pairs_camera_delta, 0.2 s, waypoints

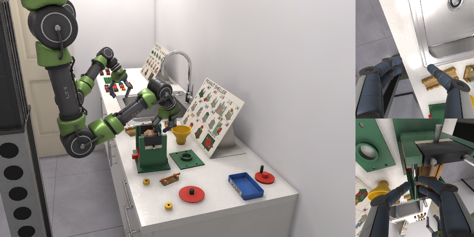R -71 48 1299, -31 69 66, -93 -6 -37, 15, tips 0 -17 145, 12 15 147, -12 15 146. L -327 -133 1706, -2 92 39, 100 3 -2, 52, tips 0 35 145, 12 -34 147, -12 -34 147. Base. Camera 709, 3 -92 -39

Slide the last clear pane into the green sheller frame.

R: position x=+3 y=-38 z=+18 rotation rx=-0.1 ry=+0.4 rz=+0.2 grip=+1 thumb thumb_x=+0 thumb_y=+0 thumb_z=+0 index index_x=+0 index_y=+0 index_z=+0 middle middle_x=+0 middle_y=+0 middle_z=+0 | L: position x=+0 y=+0 z=+0 rotation rx=+0.0 ry=-0.3 rz=+0.2 grip=-1 thumb thumb_x=+0 thumb_y=-1 thumb_z=+0 index index_x=+0 index_y=-1 index_z=+0 middle middle_x=+0 middle_y=-1 middle_z=+0 | base forward=+0 left=+0 turn_left=+0.0
